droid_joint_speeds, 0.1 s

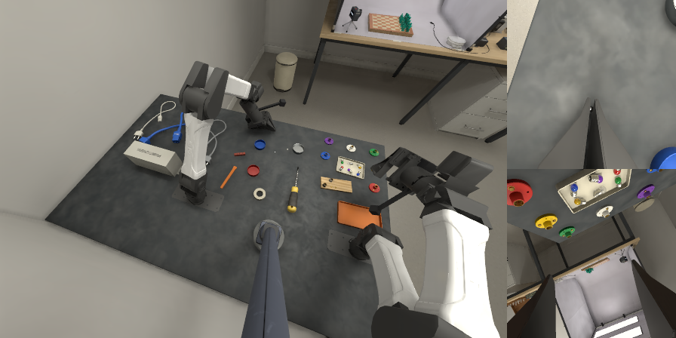R joints -15 -53 147 32 73 6, 289 -308 134, 83 7 -56, 9 96 25, 75. L joints 11 32 97 40 62 110, 473 103 21, 7 -49 -87, -99 -12 -2, 4. Camera -97 21 628, 47 15 -87, 31 -95 0

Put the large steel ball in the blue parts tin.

[0.00, 0.00, 0.00, 0.00, 0.00, 0.00, 0.00, 0.00, -0.59, 0.13, 0.32, 0.10, 0.00, 1.00]
